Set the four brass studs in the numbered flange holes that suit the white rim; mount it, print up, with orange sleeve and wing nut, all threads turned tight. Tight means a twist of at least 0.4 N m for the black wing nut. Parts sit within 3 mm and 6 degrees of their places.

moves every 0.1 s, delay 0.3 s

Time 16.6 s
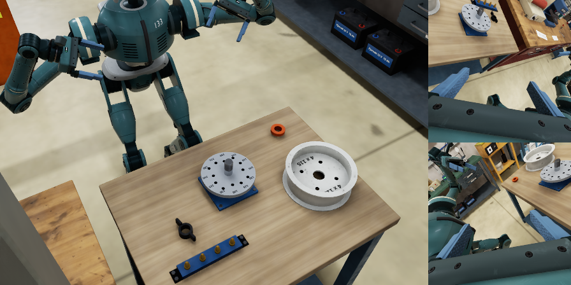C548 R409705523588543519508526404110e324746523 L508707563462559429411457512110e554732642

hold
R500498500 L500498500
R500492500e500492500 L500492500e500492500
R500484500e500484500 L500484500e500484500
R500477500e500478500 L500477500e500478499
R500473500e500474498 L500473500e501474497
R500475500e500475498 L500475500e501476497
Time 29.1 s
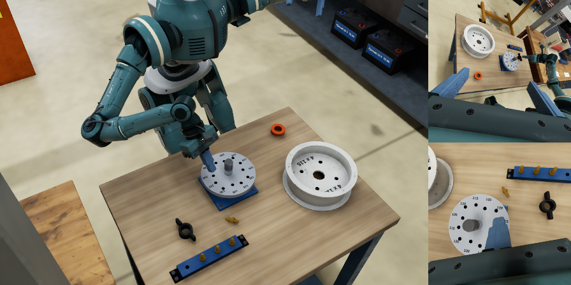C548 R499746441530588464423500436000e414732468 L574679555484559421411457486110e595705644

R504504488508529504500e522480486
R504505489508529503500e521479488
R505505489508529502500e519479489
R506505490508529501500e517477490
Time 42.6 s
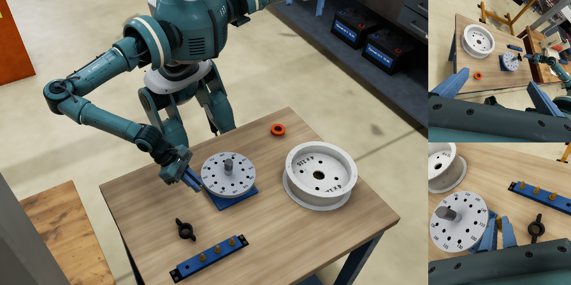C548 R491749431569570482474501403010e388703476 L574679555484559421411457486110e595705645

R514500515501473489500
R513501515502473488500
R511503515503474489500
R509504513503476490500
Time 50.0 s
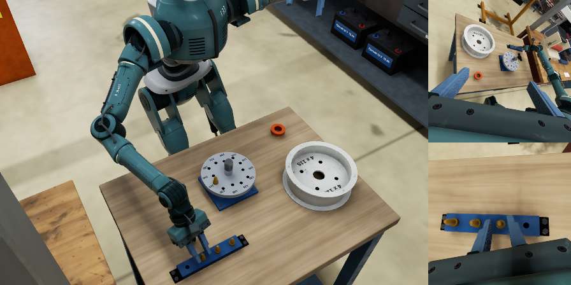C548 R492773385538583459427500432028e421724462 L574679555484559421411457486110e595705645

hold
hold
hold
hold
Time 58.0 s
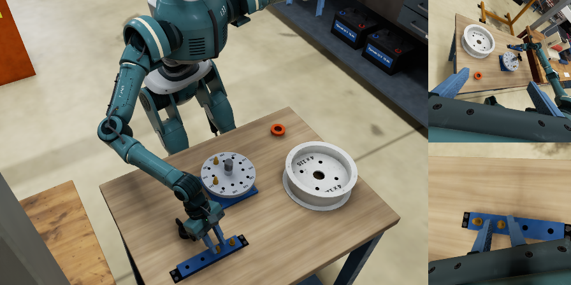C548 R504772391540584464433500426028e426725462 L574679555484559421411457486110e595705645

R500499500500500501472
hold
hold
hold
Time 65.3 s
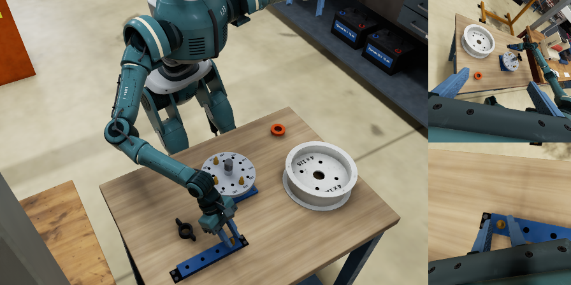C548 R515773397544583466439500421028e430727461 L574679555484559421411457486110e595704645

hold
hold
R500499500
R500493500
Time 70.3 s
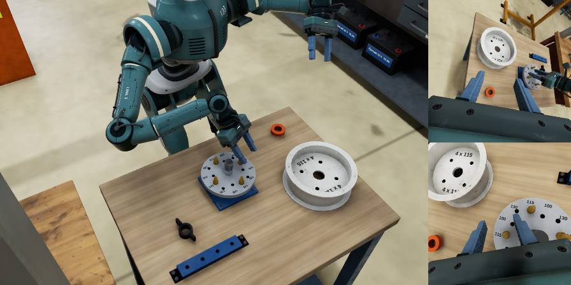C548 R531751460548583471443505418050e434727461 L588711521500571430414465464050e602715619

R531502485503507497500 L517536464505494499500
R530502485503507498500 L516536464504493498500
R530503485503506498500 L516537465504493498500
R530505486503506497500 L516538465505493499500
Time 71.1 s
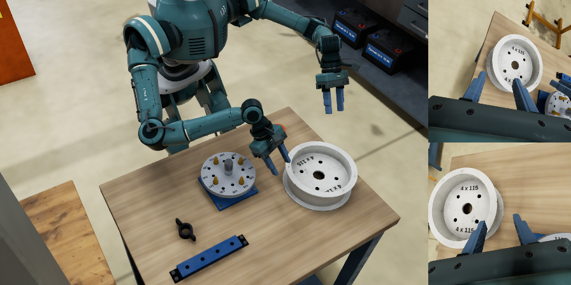C548 R557753447548583471428518433050e458728463 L602743489515580443421475444050e598725593

R511507494 L509524482503496499500
R507506496501502499500 L506515489
R503503498500501499500 L503507495500498500500
R501501500
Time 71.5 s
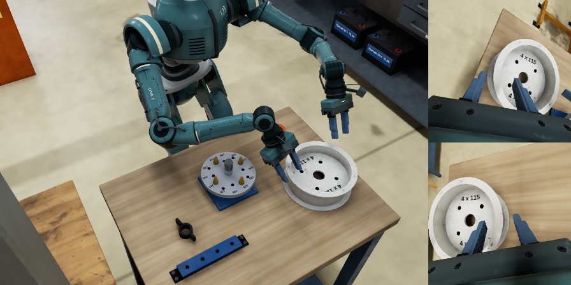C548 R563756444547583471425520437050e464729465 L606755480520583448424479438050e594727582

hold
hold
R502503499 L500505499
R505507497500500500486 L501512496500500500486
R508512495 L502519493
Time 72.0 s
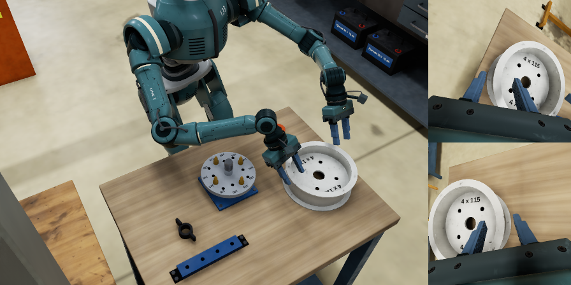C548 R563756444548583470425521437050e465729465 L606756479520583448425479438050e593728581

R509515494 L503523491
R509516493500501500500 L503523490
R509515494 L503520489
R507513495 L504515491
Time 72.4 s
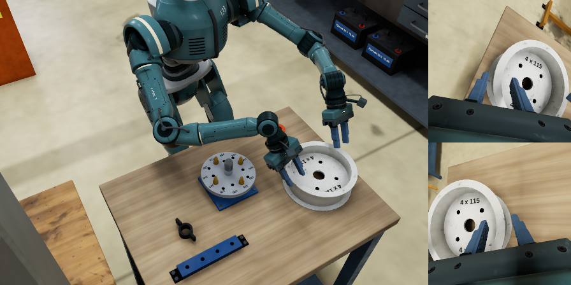C548 R566760442548583470425521437036e467730467 L607762477520583448425479438036e591730580

R505510497 L503512493
L502506496
R501501500 L500502498
R500500500
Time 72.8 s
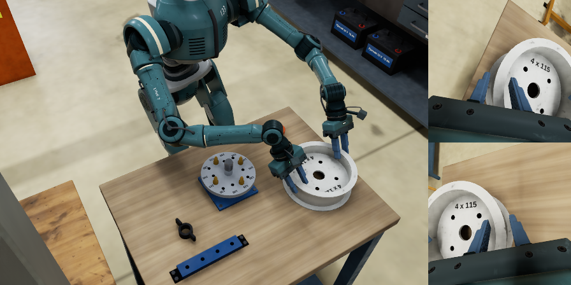C548 R569766440547583470424521438036e470731469 L608770473520583448425479438036e589731576

R500500500500500500464 L500500500500500500464
hold
hold
hold
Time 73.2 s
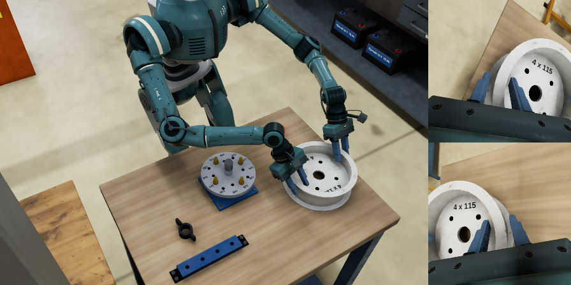C548 R570767440547583470424521438033e470731469 L608771473520583448425479438035e589732576

hold
hold
R501499499 L499499500
R501495499 L499495500
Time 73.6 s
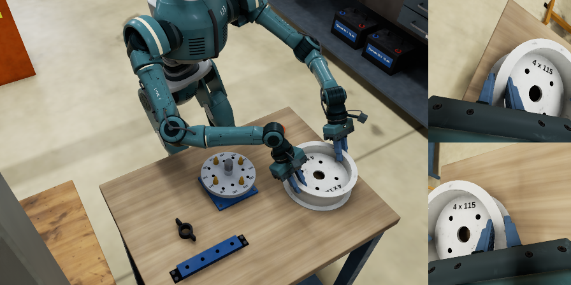C548 R569767440548583470425521437018e470731469 L609771473521583448425479437019e588732575

R501490499 L499490500
R500479499 L498479500499502500500
R497470500500503500500 L497470499499503499500
R489462501500505500500 L492461497499506499500
R480458502500508500500 L485458495499508500500
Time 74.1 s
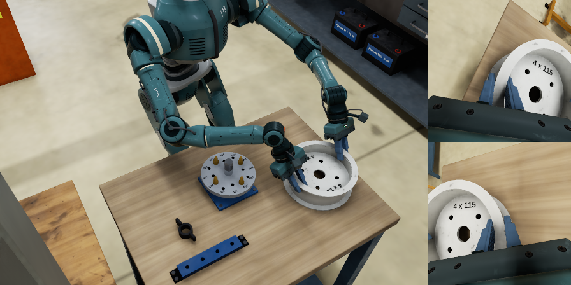C548 R569764440548583471425521437018e470730468 L609768473520583449425479437018e589730575

R470458501500509500500 L475458493499510500500
R462462502500510500500 L468462492499510500500
R456467501500510500500 L462468492499511500500
R453471502500510500500 L458472492499511500500
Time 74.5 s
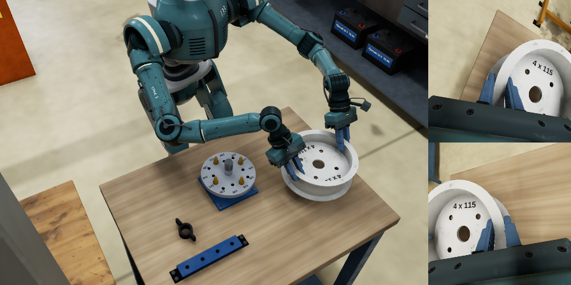C548 R560746442545583467420521444018e466725464 L602751470516583447420479444018e591724573

R451475502500510500500 L455476492499511500500
R450478502500510500500 L454479492499511500500
R448482502500510500500 L452483492500511500500
R447485502500511500500 L451486491500511500500
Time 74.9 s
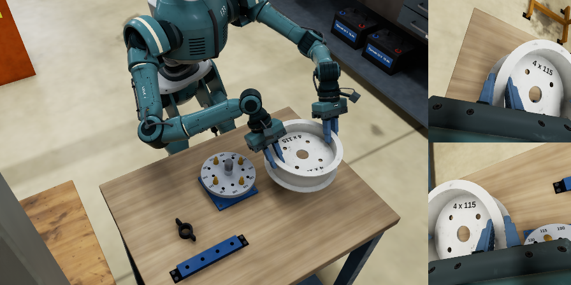C548 R543737443541583462414521453018e452723460 L588741467511583445415479452018e589720568

R447487502500511500500 L450489491500511500500e487499483
R447490502500510500500 L449492492499511500500e486501483
R446493502500510500500e454490504 L449496492499511500500e485501483
R446497502500511500500e451488507 L448500491500511500500e483501483
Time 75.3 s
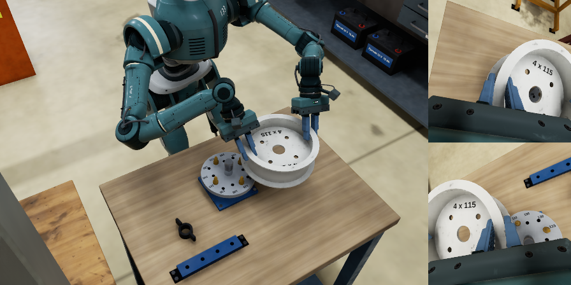C548 R521731445537583458409521463018e436721459 L569735463504583445410479462018e585718561

R447503502500511500500 L449505491500511500500
R451509502500511500500 L452511492500511500500
R461515502500510500500 L462517494500510500500
R473519502500508500500 L473521496500508500500
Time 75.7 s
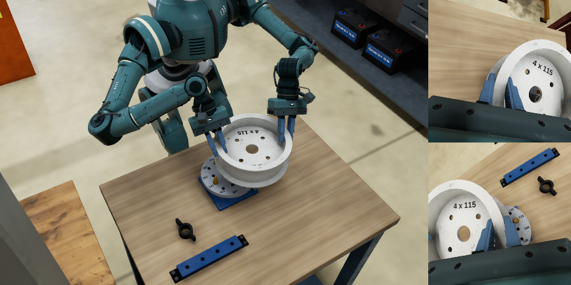C548 R499731447532583454406521474018e415717462 L549735459497583444406479473018e578718553

R485517501499506500500 L485518497500507500500
R493511500499505500500 L493513499
R497504499 L497506501
L498502502500503500500
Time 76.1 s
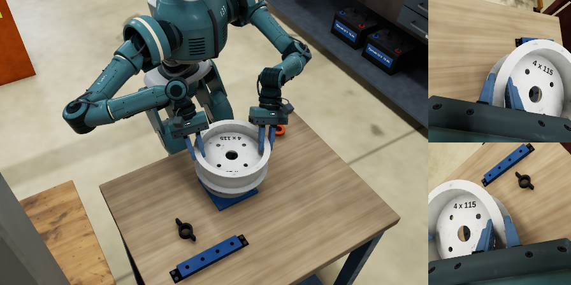C548 R487739448527583451404521482018e400713468 L538743456492583445404479482018e573722551

hold
hold
R499502497500502500500 L499503501
R499507497 L498508501
R498513497 L498515501
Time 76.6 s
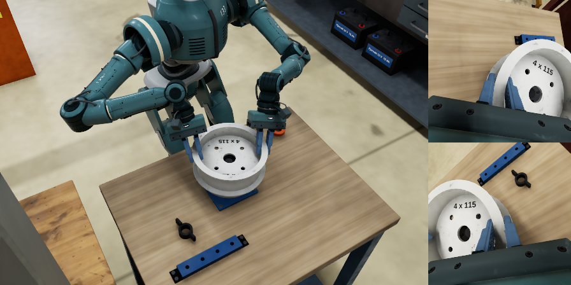C548 R487740449527583451404521483018e399713469 L537744456492583445404479483018e573723551

R498517497 L498518501
R499516498 L498517501
R499512498 L498513501
R499510498500502501500 L498511501500502500500
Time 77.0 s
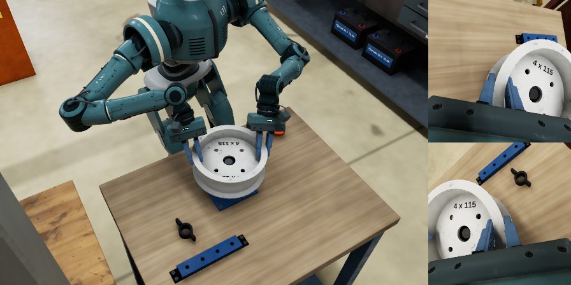C548 R487745448527583451404521483018e398713470 L537749456492583445404479483018e572725551

R499510498 L499511502
R499512498 L499513501
R499513498 L499514501
R499512498 L499512501
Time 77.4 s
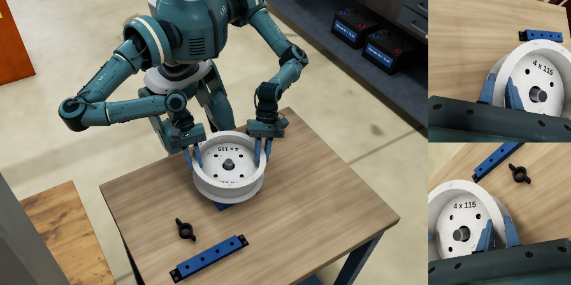C548 R487751448527583452404521483018e397714471 L537755456492583445404479483018e571728552

R499509498 L499510502
R499506499 L499507502
hold
hold
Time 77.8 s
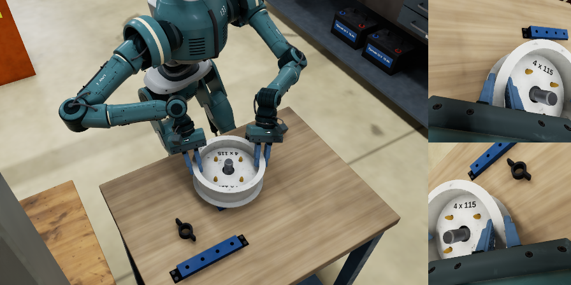C548 R487755448527583451404521483018e397715471 L537759456492583445404479483018e571729553

R499506499500502500523 L499507502500502499523
hold
hold
R500500499500501500500 L501500500500501500500
R500499500 L501500500
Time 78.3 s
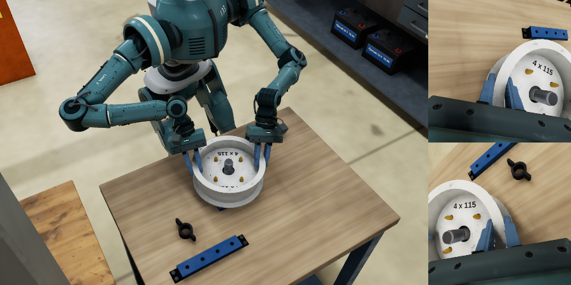C548 R486756448526583451404521484024e397716471 L536760456491584446404479483026e571730553

hold
R500497502
R498492505 L500499501
R497484507500499500500 L500498502
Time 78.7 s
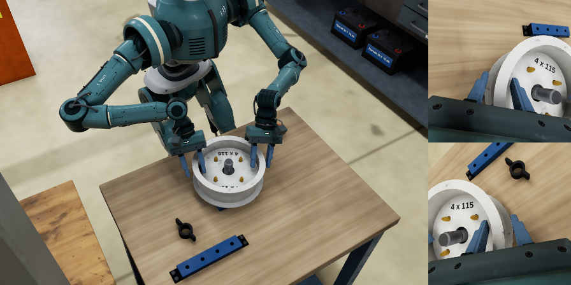C548 R486757448526583451403521485041e397716471 L536761456491583446403479485041e571730553

R497477507500498500500 L501495503
R508474505499494500500 L501493505
R525477502498487501500 L501490507
R539482505498483501500 L502488508
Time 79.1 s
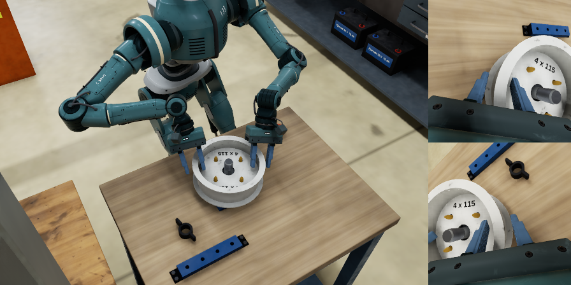C548 R485751450527583451404521483041e396713471 L536760457491583446403479485041e572730554

R543487515498481501500 L503485509500499500500
R542491525498481501536 L505483510500498500500
R540494530497481501500e540514489 L508481510500497500500
R538497533497481501500e539511491 L512480509500497500500
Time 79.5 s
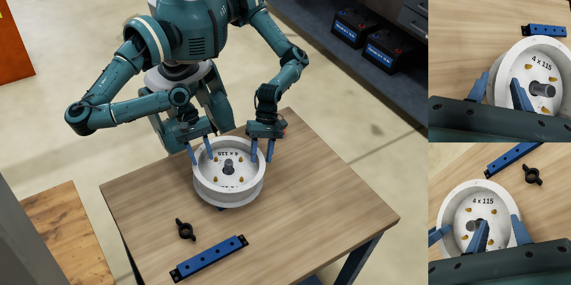C548 R499743453536582456409519462041e408720466 L537755460491583445403479484041e574729555

R536499535498481501500e538510493 L516480508500496500500
R534501537498481501500 L520481506500495500500
R531503537498481501500 L523485502500495500500
R527504538498481501500 L526488499500495500500
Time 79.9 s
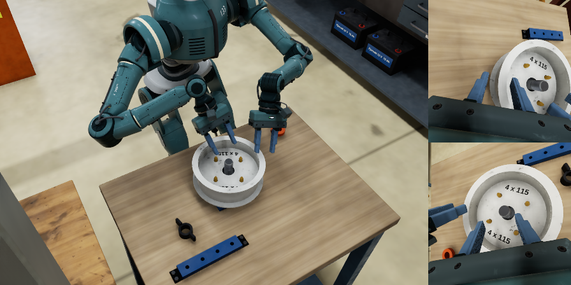C548 R513741465544582462421516441065e425725462 L541748463493583445404479480041e578726557

R524504538498482500500 L528489498500495500500
R522505538498482500500 L529490497500495500500
R520507537498481501500 L529492494500495500500
R521508535498481501500 L529494493500495500500
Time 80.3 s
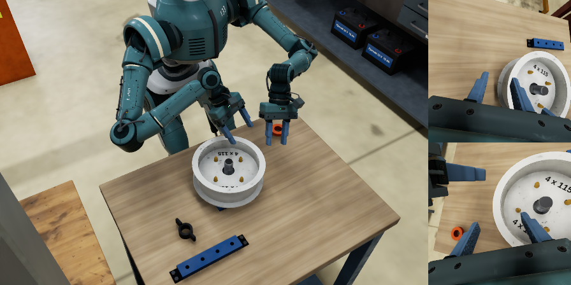C548 R525743480551581473439512421077e439729462 L551742464497583445406479473041e581722559

R525509531498481501500 L529495493500494500500
R529510528497481501500 L530495493500494500500
R531512526497481501500 L529496492500495500500
R532514525498481501500 L528498491500495500500
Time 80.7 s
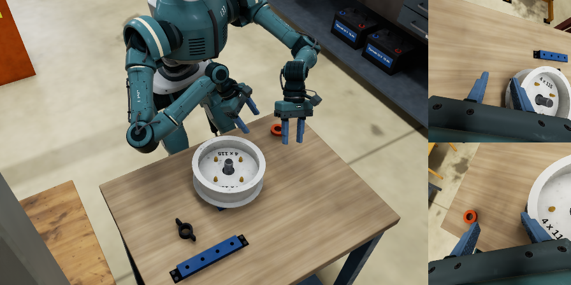C548 R534745495556581485463509408077e450732463 L563739462501583445408479467041e583719559

R532516524498481501500 L527498491500495500500
R530519523498481501500 L526498492500495500500
R528523522498481501500 L524499492499496500500
R524526519498482501500 L520499493499496500500
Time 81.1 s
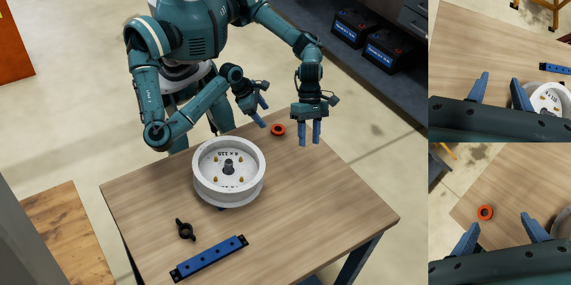C548 R548751506557582497489504401077e462734467 L575737458505584445411479459041e583716558

R518529515498483500500 L516499494
R511526510499487500500 L512500496500498499500
R505519505499491500500 L509500497500498499500
R502511502499495500500 L506500497
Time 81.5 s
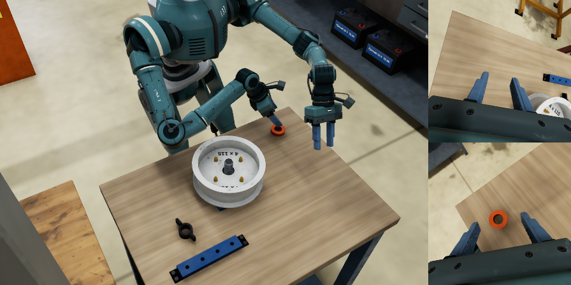C548 R559761515555583510516501401077e469736471 L585737455508583445414479454041e583713557

R500505500500498500500
hold
hold
R500499500
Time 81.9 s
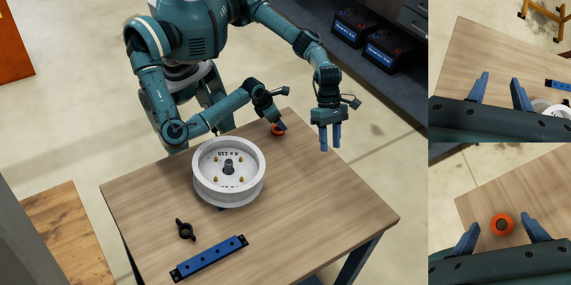C548 R561768517553583515527500404077e469737472 L588737454510583446414479453041e582712556

hold
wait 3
R501505500
R501511501500500500492
R500519501
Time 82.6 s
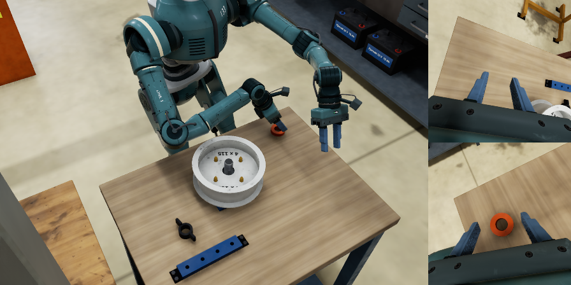C548 R561768516553583515527500404077e469737472 L588737454510583445414479453041e582713556

R500522501
R500520500
R500515500
R500508500
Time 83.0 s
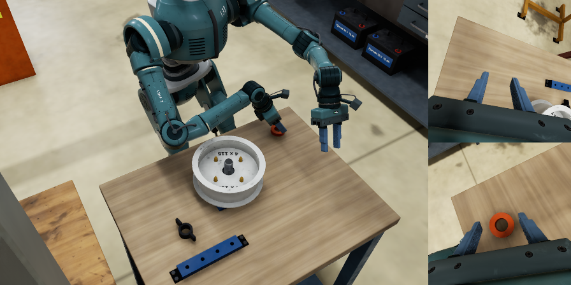C548 R561773517553583515527500404069e467740473 L588737454510583445414479453041e582713556

R500503500
hold
R500500500499500500460
R500499500499500500460
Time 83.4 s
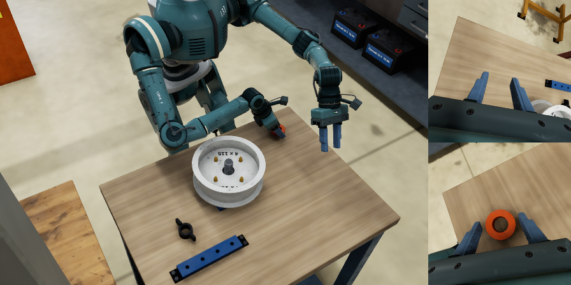C548 R561778517553583515527500404069e467742474 L588737454510583445414479453041e582713556

R500499500500500500460
R500500500501500500460
R500500500500500500460
R500500500500500500490
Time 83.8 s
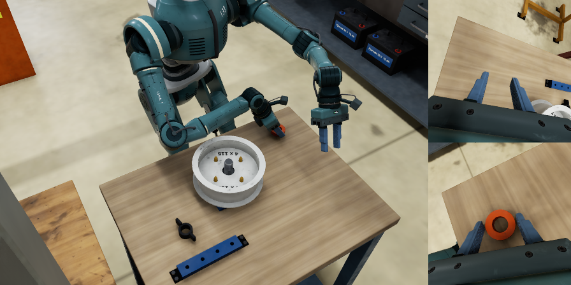C548 R561778517553584514527499404054e467742474 L588737454510583445414479453041e582713556

R500497500500500500490
R500490500500501500490
R500478498500502500500
R498465495500504500500
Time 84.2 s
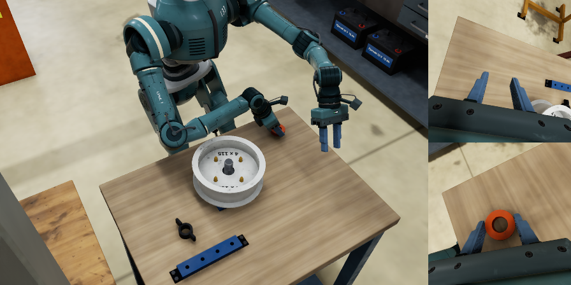C548 R561778517553584514527500404053e467742474 L588737454510583446414479453041e582713556

R492457488500507500500
R484455479500509500500
R478458470500510500500
R474463465500510500500
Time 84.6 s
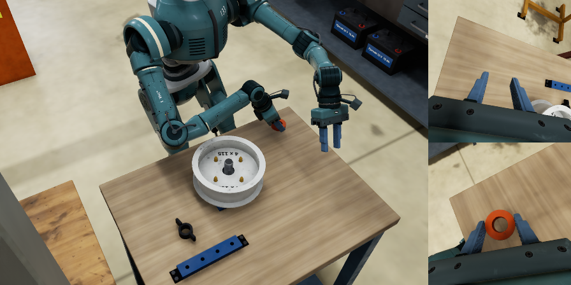C548 R559763513554584510520500402053e468737471 L588737454510583445414479453041e582713556

R471468461500511500500e469481482
R469473459500511500500e463481483
R467478457500510500500
R466481456500510500500
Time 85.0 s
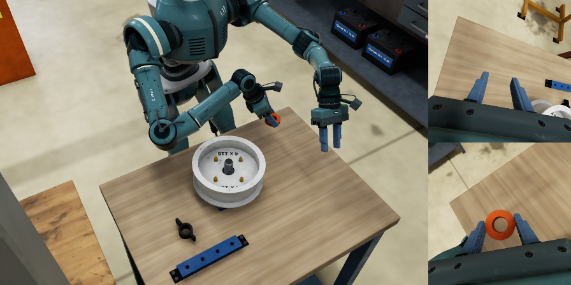C548 R549750501555584503507499400053e458729464 L588737454510583445414479453041e582712556

R466484456500511500500
R466487456500511500500
R465490455500510500500
R464493454500510500500
